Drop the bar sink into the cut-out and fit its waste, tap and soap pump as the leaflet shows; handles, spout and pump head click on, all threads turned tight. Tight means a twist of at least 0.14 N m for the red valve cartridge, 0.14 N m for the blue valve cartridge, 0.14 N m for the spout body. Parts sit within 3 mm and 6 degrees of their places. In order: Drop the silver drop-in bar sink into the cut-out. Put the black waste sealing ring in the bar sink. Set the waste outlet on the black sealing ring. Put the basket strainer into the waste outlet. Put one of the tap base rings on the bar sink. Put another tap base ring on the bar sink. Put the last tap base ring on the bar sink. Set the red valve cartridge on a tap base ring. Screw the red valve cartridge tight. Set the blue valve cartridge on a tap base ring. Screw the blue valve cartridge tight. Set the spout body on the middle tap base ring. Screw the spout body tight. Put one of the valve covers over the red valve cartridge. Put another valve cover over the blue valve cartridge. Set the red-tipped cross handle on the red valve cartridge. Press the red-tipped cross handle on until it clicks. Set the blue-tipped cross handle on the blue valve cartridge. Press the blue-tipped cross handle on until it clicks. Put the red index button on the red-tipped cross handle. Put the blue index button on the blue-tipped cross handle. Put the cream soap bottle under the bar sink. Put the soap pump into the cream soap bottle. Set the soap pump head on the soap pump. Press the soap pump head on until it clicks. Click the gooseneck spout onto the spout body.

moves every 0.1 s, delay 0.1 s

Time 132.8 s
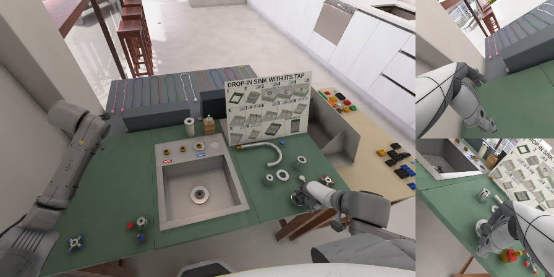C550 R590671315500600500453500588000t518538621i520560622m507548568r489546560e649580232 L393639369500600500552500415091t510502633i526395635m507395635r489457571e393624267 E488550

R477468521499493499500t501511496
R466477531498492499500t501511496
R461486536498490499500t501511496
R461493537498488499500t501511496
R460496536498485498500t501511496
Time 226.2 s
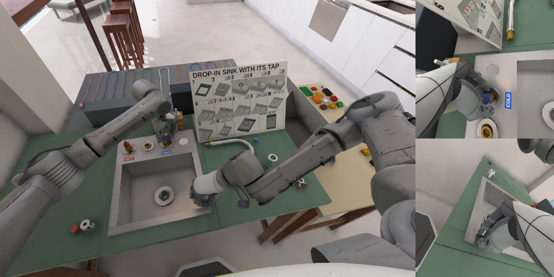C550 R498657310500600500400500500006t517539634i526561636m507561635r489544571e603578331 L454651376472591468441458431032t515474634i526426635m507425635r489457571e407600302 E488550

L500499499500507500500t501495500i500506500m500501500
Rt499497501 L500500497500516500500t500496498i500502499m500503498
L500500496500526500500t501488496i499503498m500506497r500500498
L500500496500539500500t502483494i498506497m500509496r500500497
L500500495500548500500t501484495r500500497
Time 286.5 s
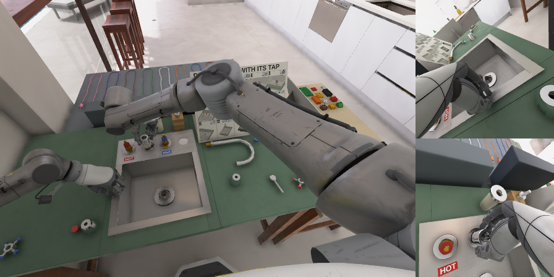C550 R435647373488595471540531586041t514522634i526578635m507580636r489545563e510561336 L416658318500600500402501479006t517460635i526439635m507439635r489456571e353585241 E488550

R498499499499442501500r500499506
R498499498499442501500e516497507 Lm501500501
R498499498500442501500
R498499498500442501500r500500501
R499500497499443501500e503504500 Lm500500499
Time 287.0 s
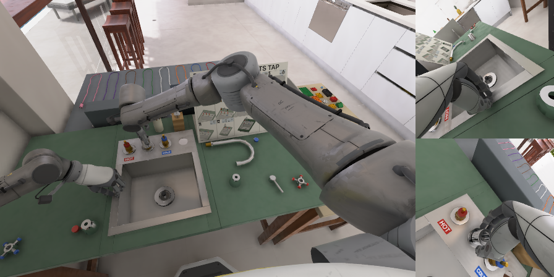C550 R434648372521595476443532576039t514523634i525578635m507579635r489543571e519559341 L416658318501600500402501479005t517460635i526440636m507439636r489456571e353585241 E488550

R500499498499443501500 Li501493501m499500499
R500499498500448501500
R500499497500459501500
R501499497499473501500
R501499498499488500500
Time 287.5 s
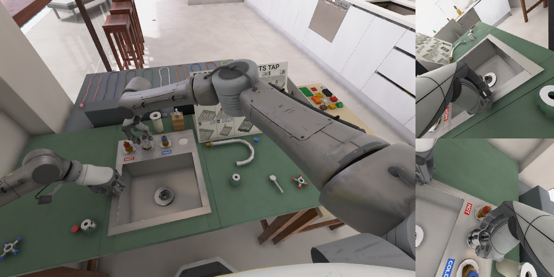C550 R434648372531595500405531502039t514523634i525578635m507579635r489543571e519563340 L416658318501600500402501479005t517460635i526439635m506439635r489456571e353585241 E488550

hold
R501499500
hold
Rt501503500i500497500m500497500
R502499499501501500500t501507500i500493500m500494500
R502499499501503500500t502510500i500490500m500491500
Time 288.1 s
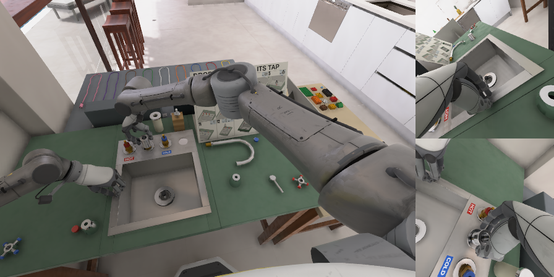C550 R434648372531595501405531497038t514524634i525578635m507579635r489543571e518564339 L416658318501600500402501479005t517460635i526439635m506439635r489456571e353585241 E488550

R501499500500505500500t500499500i500495500m500496500
R501500500500512500500t500504499i500498499m500499499
R501500501500522500500t501513497i499496498m500496498r500500497e502494501
R502499502500535500500t502521495i499494498m500494498
R502499502500548500500t502520495i498493498m500493498r500500497
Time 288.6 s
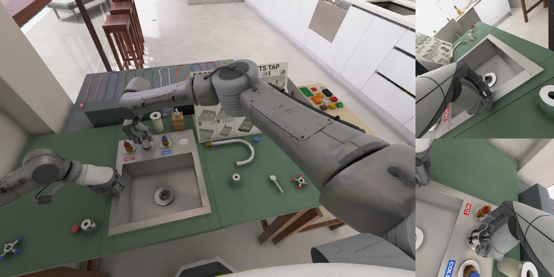C550 R434648372531595496406531515032t514525634i526573635m507574635r489543571e519562340 L416658318501600500402501479005t517460635i526439635m506439635r489456571e353585241 E488550

R503499502500556500500t502520495i498491498m500491497r500500497
R503500502500559500500t502519495r500500497e492496498
R503500501500559500500t502519495r500500497
R504499501500559500500t502519495r500501497e485500493
R504499500500558500500t502519495r500501497e481503491
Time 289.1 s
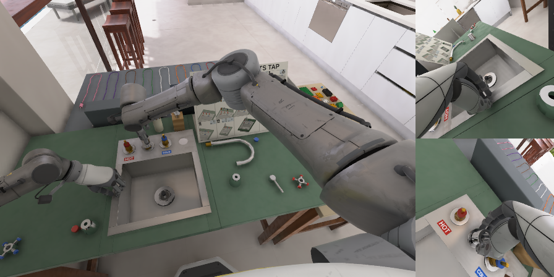C550 R434647373513595472461531587031t515527634i526573635m507575635r489543565e519558341 L416657318501600500402501479005t517460635i525439635m506439635r489456571e352585241 E488550

R504499499500558499500t502519495r500501497e477506488
R504499499499559499500t502519495r500501497e475509485
R504499498499558500500t502519495e475510484
R504499497499556500500t502520495r500501499e474512483
R503499496499552500500t502520495r500502499e473513482
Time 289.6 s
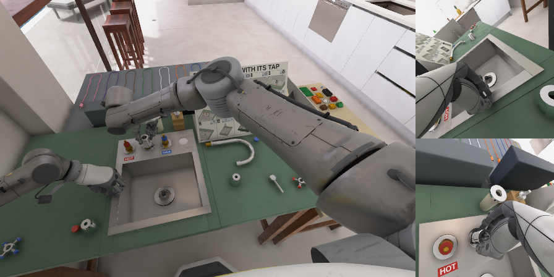C550 R435648373481595475557531576031t515527634i526573635m507575635r489545561e509561336 L416657318501600500402501479005t517460635i525439635m506439635r489456571e353585241 E488550

R503499496499546500500t502520495e474512482
R502500496499539500500t502520495m499490497e476510481
R502500495499532500500t502520495
R502500494499526500500t502519495
R502500495498518500500t502519494i499494498
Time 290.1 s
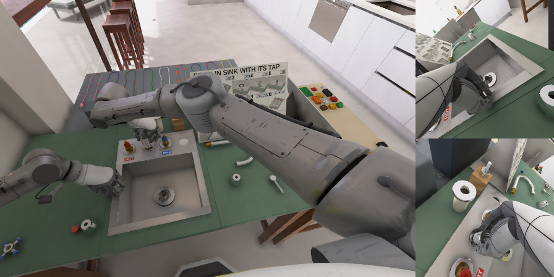C550 R435648373469595496594531515030t515528634i526571635m508576635r489547560e499565328 L417658318501600500402501479005t517460635i526439635m506439635r489456571e353585241 E488550

R502500495498509501500t502519494m498488496
Rt502519495
Rt502519495
Rt502520495
Rt503530490i498490498m499484495r500499501 Li502494503
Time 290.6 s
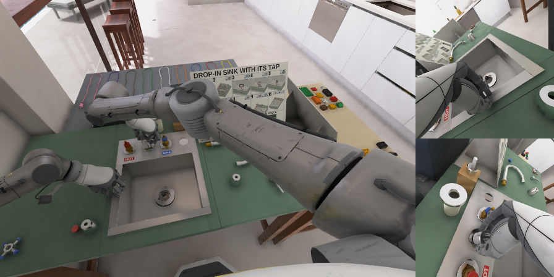C550 R435648373469595501595531499030t515527634i526570635m507576635r489547560e497566326 L416658318501600500402501479005t517460635i526439635m506439635r489456571e353585241 E488550

Rt505541483i497485495m499478491
Rt505541482i497484495
R501499497t505542482i497483494m500476490 L500505500i501493502
R501499498t505541482r500501499 L501505500
R502500499t505541482 L501505501i501493501
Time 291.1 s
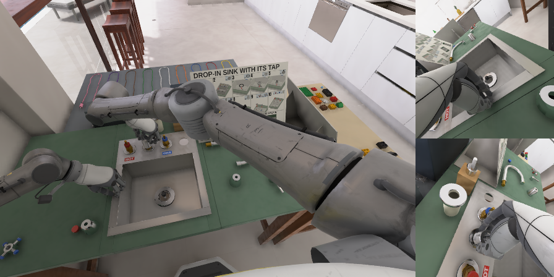C550 R436648373470595501595530499028t515529634i526569635m507576635r489546561e496566325 L416657318501600500402501479005t517460635i526440636m506439635r489456571e353585241 E488550

R502500500t505541482 Li501492501
R502500501t505541483i497484495
R502499502t505540483i497485495m498477491
R503499502t505540483
R503500502t504538484i497486495m499478491
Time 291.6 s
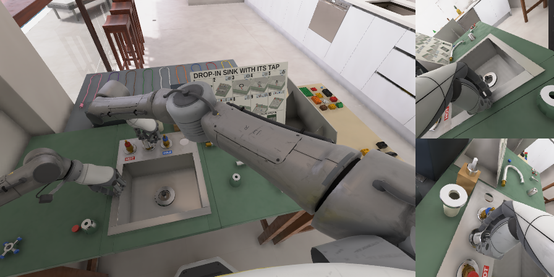C550 R436648374470595500595530498027t515528634i526569635m507576635r489547560e495567324 L417658319501600500402501479005t517460635i526439635m506439635r489456571e353585242 E488550

R503499502t504538485i498487496m500478492
Rt504537485i498488496m500479492 Li501493502
R502499502t504537485
Rt504536486 Li501493502
Rt504536486
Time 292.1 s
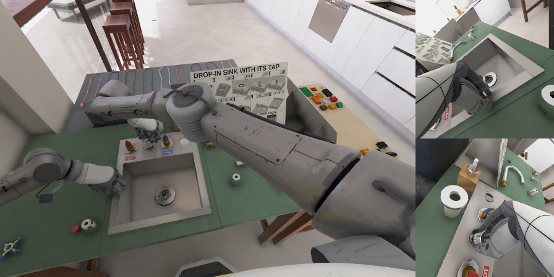C550 R436648375470595500595530498027t515528634i526568635m506575635r489547560e495567324 L417658319500600500402501479005t517460635i525438635m506439635r489456571e353585242 E488550

Rt504536486
Rt504536486m499480492 Li501494502
R500499501t504536486
Rt504536486
Rt504536486m500479492 Li502494502
Rt504537485m500478492
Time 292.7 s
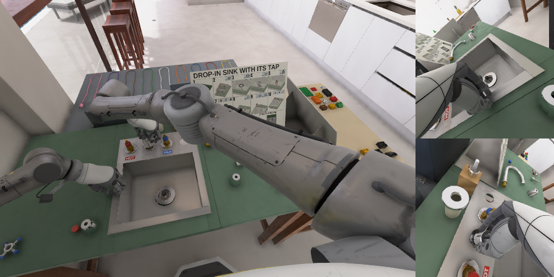C550 R436648375470595500595530498027t515529634i525568635m505576635r489547560e494568323 L416657319500600500402501479005t517460635i525439635m506439635r489456571e353585242 E488550

Rt503537485
Rt503537485
Rt503537485
R500499498t503537485
Rt503537485
Rt503536485
Rt503536485
Rt502536485
Rt502536485
Rt502536485
R502500500t502536485
Rt502536485
R503499500t502537485
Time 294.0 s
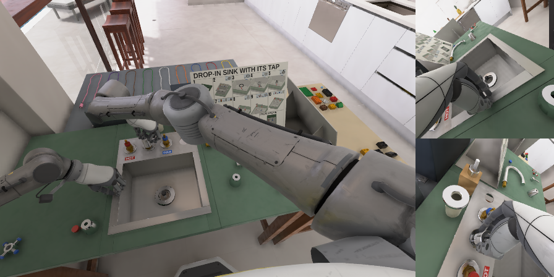C550 R436648375470595500595530499027t515529634i525568635m505576635r489547560e494568323 L416657319500600500402501479005t517460635i526439636m506439635r489456571e353585242 E488550

Rt502537485m501478491
Rt502537485 Li502494501
Rt502536485
Rt502536485 L501500499
Rt501536485 L501492499
Rt501536485m499479492 L501483499
